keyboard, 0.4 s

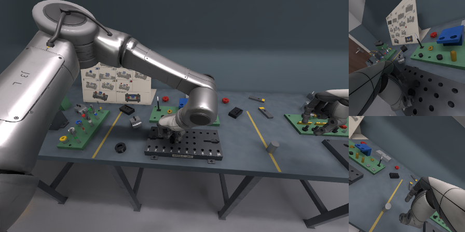R 412 279 287, 0 100 0, 9 0 100, 20, tips 14 25 134, 17 75 135, 7 47 80, -11 43 71. L -10 405 346, 1 100 1, 83 0 -56, 15, tips 15 -29 134, 16 -73 136, 7 -47 80, -11 -43 71. Base. Head 5 40. Camera 464, 0 65 76, 100 0 0

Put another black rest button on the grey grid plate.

L> a19 r18 w63 e1 thumb 0 1 0
